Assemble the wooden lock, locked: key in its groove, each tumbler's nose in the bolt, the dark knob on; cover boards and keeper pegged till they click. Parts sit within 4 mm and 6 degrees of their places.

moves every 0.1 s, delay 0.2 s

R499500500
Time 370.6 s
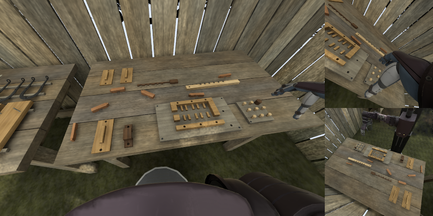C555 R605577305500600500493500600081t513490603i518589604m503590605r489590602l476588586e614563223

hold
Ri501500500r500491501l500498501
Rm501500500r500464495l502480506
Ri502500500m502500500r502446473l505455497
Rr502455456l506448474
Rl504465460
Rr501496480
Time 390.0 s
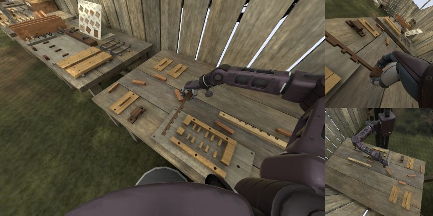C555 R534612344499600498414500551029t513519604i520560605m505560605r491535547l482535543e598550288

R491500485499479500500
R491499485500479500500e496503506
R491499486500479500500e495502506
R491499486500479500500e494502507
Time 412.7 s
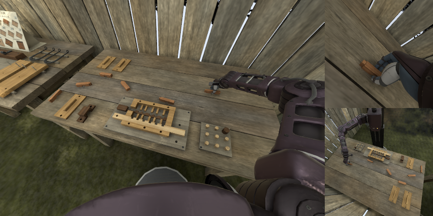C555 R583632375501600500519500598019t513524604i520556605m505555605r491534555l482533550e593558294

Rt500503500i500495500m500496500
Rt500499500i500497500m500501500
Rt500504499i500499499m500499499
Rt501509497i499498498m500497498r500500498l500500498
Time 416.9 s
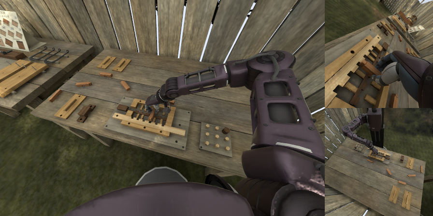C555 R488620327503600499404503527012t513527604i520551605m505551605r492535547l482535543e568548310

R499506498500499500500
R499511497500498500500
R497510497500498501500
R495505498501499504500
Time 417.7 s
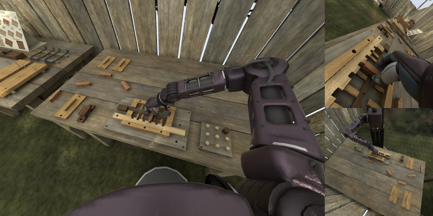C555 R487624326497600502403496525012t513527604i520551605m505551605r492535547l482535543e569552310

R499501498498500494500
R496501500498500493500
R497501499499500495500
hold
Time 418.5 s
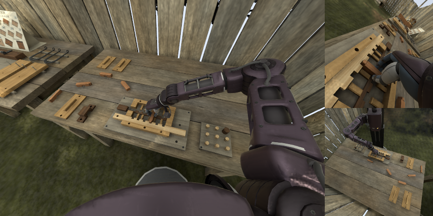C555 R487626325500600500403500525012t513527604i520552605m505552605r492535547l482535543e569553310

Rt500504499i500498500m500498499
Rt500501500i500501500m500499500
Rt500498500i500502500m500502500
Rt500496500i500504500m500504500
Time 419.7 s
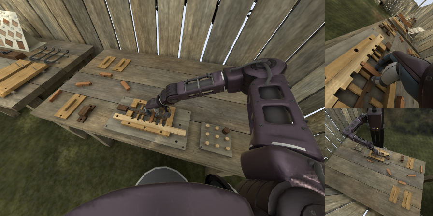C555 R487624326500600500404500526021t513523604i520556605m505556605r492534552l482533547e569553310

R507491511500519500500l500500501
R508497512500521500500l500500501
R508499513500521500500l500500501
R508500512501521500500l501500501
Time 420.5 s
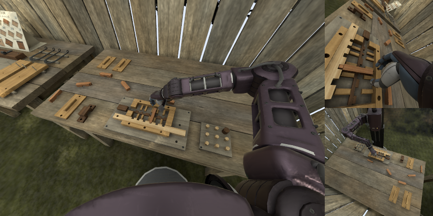C555 R493618334500600500427500569035t512516604i520563605m506563605r492534555l482533550e574553308

R508500511500520500500e495500502
R507499512500520499500e496502502
R507499512501521499500e496505502
R507500512501521500500e493503503
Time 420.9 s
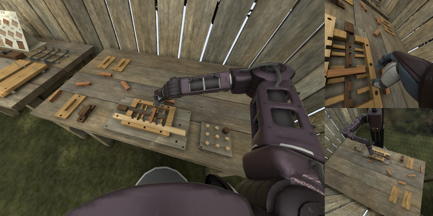C555 R496617339500600499449500586035t512516604i520563605m506563605r492534555l482533550e573554308

R508501512500521500500e493503503
R508499512500520500500e493501503
R508499511500521500500e490499504
R507499511500521499500e487489506
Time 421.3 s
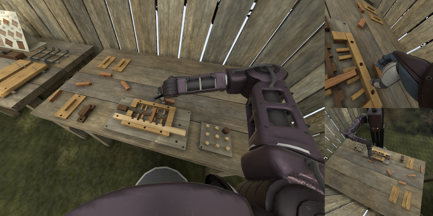C555 R500618345500600499476501597035t512516604i520563605m506563605r492534555l482533550e571556309

R507500511500521499500
R507499512501520499500
R508500512501520500500
R508500512500521500500
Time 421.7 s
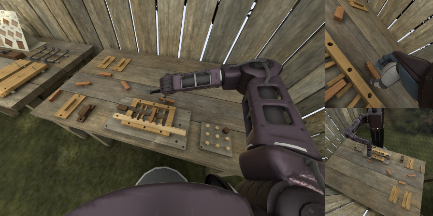C555 R503617349500600499504501600035t512516604i520563605m506563605r492534555l482533550e566553311

R507504510500519500500
R505511508500515500500
R503512505501509500500
R501507502
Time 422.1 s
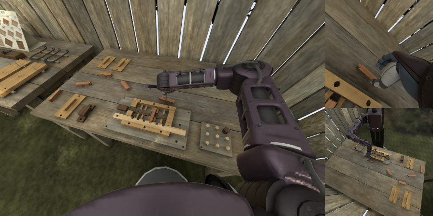C555 R506618354500600499530501595035t512516604i520563605m506563605r492534555l482533550e563555312

R500502500500501499500
hold
hold
R499510499500501500500e494495502
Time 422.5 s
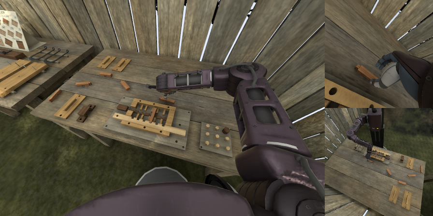C555 R507621355500600500536500593035t512516604i520563605m506563605r492534555l482533550e561557312

R499521500501502500500t500505500i500497500m500498500e489497503
R499526500t500502500e488499503
R499522500t500504500e488500503
R500514499t500499500m500501500e492500502
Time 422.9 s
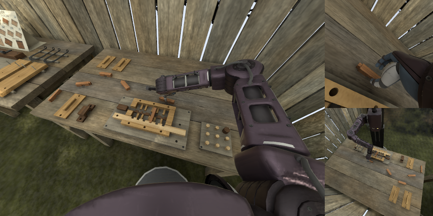C555 R507626356500600500537500593032t512518604i520562605m506562605r492534555l482533550e558556313

Rm500499500
R499499499t500499500
Rt500505500i500494500m500494500
Rt500511500i500488500m500489500
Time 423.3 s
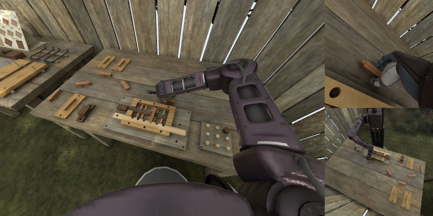C555 R507631356500600500537500593031t512518604i520560605m505562605r492534555l482533550e556555314

Rt500511500m500488500
Rt500503500i499498500m500499500
Rt501507498i499498499m500499499r500500499l500500499
Rt501510497i499497498m499498498r500500497l500500498
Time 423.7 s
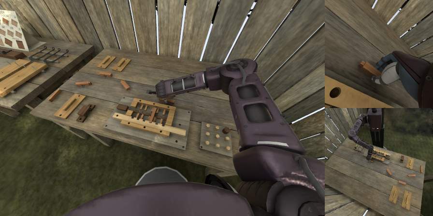C555 R507631356500600500537500593016t512524605i521552606m506553606r492534555l482533550e555555314

R499498499t501509497
R499485499t501509497i499493498m499494498l500500498
R499470499m500494498r500500498l500500498
R499455497500497500500t501509498r500500498e508465497
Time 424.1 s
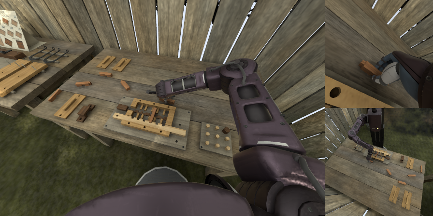C555 R507630356500600500537500593015t513526604i520553605m505554605r492534553l482533548e556555314

R499452493500492500500r500500498l501501498e510461495
R498464490500486500500
R498482487500482500500i499495499m500496499r500500498l500501498
R498494486499480500500
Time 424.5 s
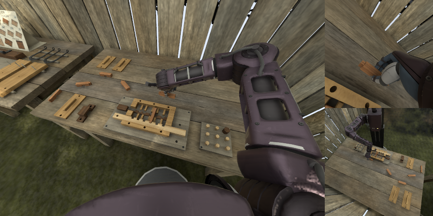C555 R507614354500600501531499595015t512525604i520552605m505553605r492534550l482534545e559545313

R498498485500479500500
R497500485500479500500r499501498l500501499
R497500484500479500500
R497499485500480500500e515496493
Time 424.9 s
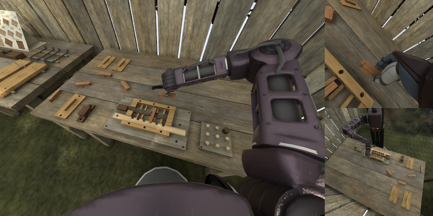C555 R506612349500600500504500600015t512525604i520552606m505553605r492534549l482534544e566541310

R498499485500479500500e513496493
R498500485500479500500e513497493
R498500485500479500500t500510497r500501499e513498493
R497500484500480500500
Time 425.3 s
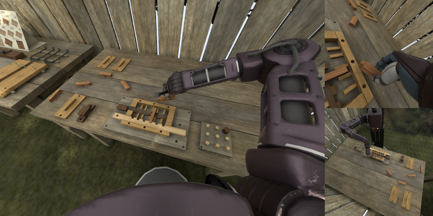C555 R506612343500600500476500597015t512525604i520552606m505553605r491535547l482535543e571540307

R498499485500480500500
R497499485499479500500
R498499485500479500500
R497500485500479500500
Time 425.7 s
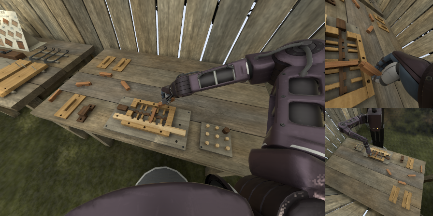C555 R505612338500600500450500587015t512525604i520552606m505553605r491536547l482535543e576539305

R498500485500480500500
R498500485499479500500e506496495
R497499485500479500500e508500495
R497500485500479500500e508505496
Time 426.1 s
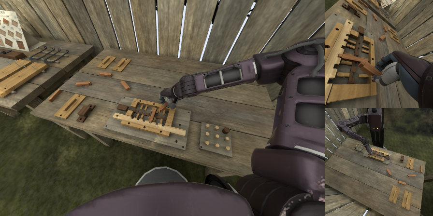C555 R504612332500600500428500569015t512525604i520552606m505553605r491536547l482535543e579538303

R498500485500480500500e509507496
R498502485500480500500e507507497
R497505486500480500500e504507499
R498515488500483500500e500514502
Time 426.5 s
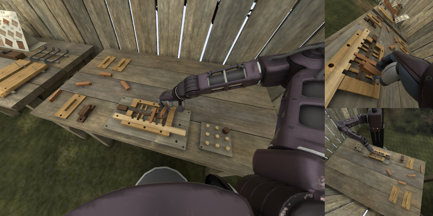C555 R504612326500600500411500546015t512525604i520552606m505553605r491536547l482535543e582539301

R498522492500489500500e500518503
R499519495500494500500
hold
hold
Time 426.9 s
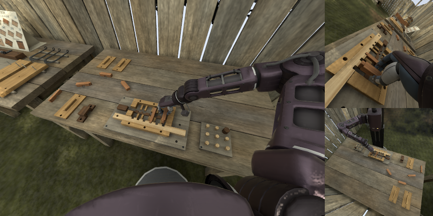C555 R503618323499600500404499528015t512525604i520552606m505553605r491536547l482535543e583544301

hold
R499506499499501501500
R500511499499502501500
R501510499499502499500
R501504499499501496500
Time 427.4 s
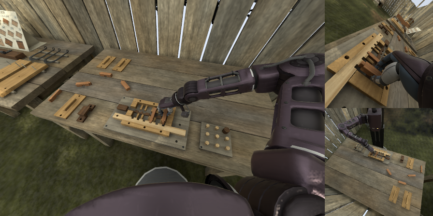C555 R503620322499600500404499527015t512525604i520552606m505553605r491536547l482535543e583546302

R500501498498500494500t501509497i500495498m499495497
R500501498498500493500
R497503497498500492500
R495505497498500492500
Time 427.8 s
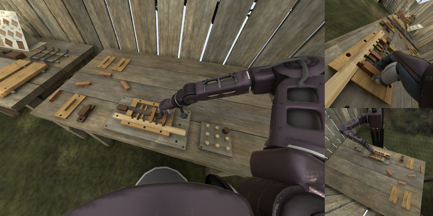C555 R504623322503600498404503529015t512526604i520553606m505553605r491536547l482535543e582547303

R496504497499500494500
hold
hold
R499500499
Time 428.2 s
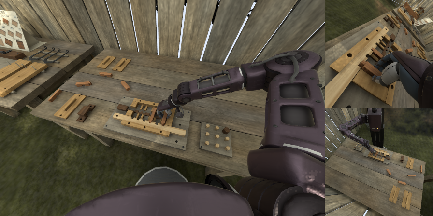C555 R503624321512599495405513529015t512525604i520552605m505553604r491536547l482535543e577545305

hold
Rt501505499i500497499m500498499
Rt500501500i500501500m500500501
Rt500498500i500502500m500502500
Rt500497500i500503500m500503500
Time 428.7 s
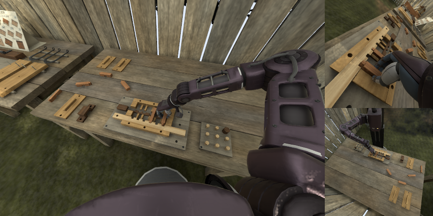C555 R503624321513599495405513529015t512525604i520552605m505553604r491536547l482535543e577545306

Rt500497500
Ri500502500
Rt500498500
hold
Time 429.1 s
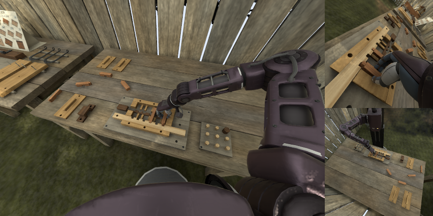C555 R503624321513599495405513528020t512523604i520555605m505556605r491536547l482535543e577545306

R499496499
R499489499
R499483499i500501500r500499502l500499501
R499482499t501500500m500501500r500498505l501498503
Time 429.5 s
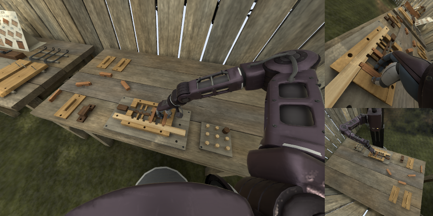C555 R503624321513599495405513528023t512521604i520556605m505557605r491536547l482535543e577545306

R499486499i500501500r500500504l500499502
R499492499r500499503l500499504
Rr500500502l500499503
Rt500499500l500499503
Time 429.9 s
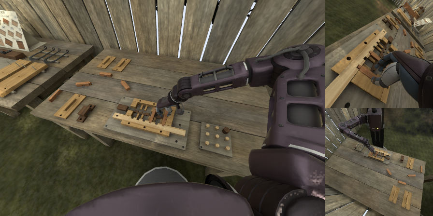C555 R503618321513599495405513529024t512521604i520557605m505557605r492534551l482534545e578541305

Rr500500502l501499502
hold
Rr500500502l501500501 B500503498
Rr500500502 B499509495
B499516490
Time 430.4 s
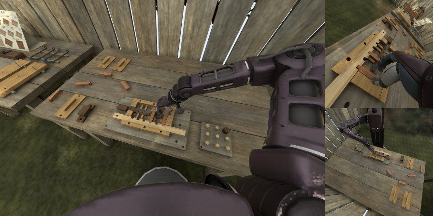C555 R503617321513599495405513528025t512520604i520558605m505558605r492534554l482532549e578541304

B498522486
B497527482
B497533478
B497540474
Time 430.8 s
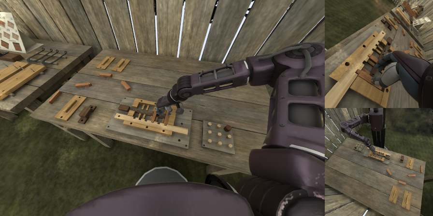C555 R502617321513599495405513529025t512520604i520558605m505558605r492534555l482533550e578541305

B497545471
B496551468
B496555465
B495560462
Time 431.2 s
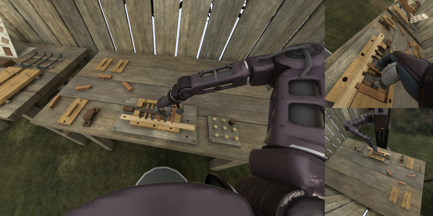C555 R502617321513599495405513528025t512520604i520558605m505558605r492534555l482533550e579541306

B495563459
B495567457
B496569455
B496572453
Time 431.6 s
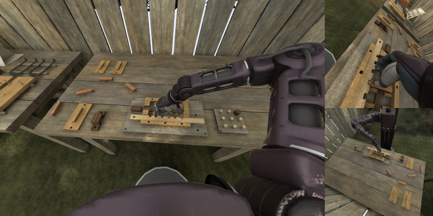C555 R503617321513599495405513528025t512520604i520558605m505558605r492534555l482533550e579541306

B496575451
B495576451
B495577451
B495578450
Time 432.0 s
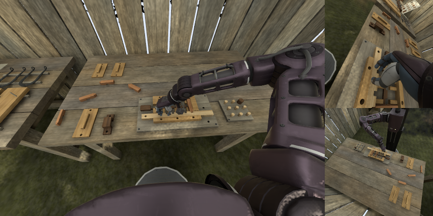C555 R503617321513599495405513529025t512520604i520558605m505558605r492534555l482533550e580541307

B496577451
B496577450
B495576451
B495574452
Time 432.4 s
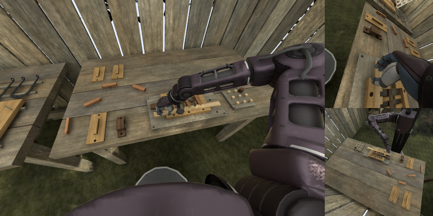C555 R503617321513599495405513529025t512520604i520558605m505558605r492534555l482533550e580541307

B495571454
B496569455
B496565458
B496561461
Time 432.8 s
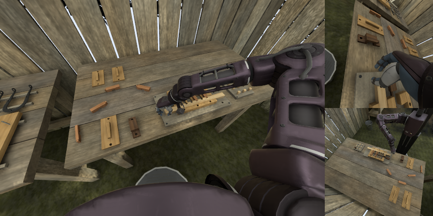C555 R503617321513599495405513529025t512520604i520558605m505558605r492534555l482533550e580541307

B496559462
B496554465
B496549468
B496543472
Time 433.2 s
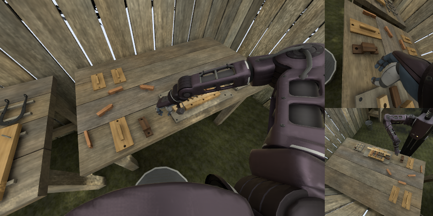C555 R503617321513599495405513529025t512520604i520558605m505558605r492534555l482533550e580541306

R500500500 B497537476
B497531480
B498526484
B498519488
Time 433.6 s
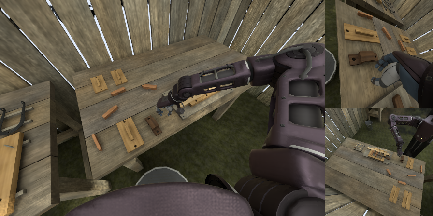C555 R503617321513599495405513529025t512520604i520558605m505558605r492534555l482533550e579541305

B499513492
B499506496
hold
hold
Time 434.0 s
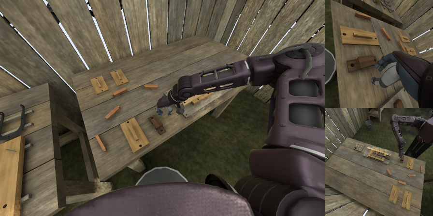C555 R503617321513599495405513529025t512520604i520558605m505558605r492534555l482533550e579541305

R484500502500502501500t500494500i500507500m501507500
R467500505501503501500
R449500507501505502500
R443499509501506503500
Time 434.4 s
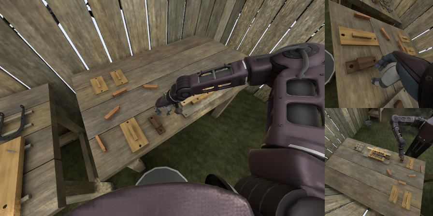C555 R499617322512599495405513530030t512518604i520561605m505561605r492534555l482533550e576541305

R440499509502507503500e450507517
R439499509502507503500e447507514
R439499509502506503500e448507510
R439499510502506504500e449509506
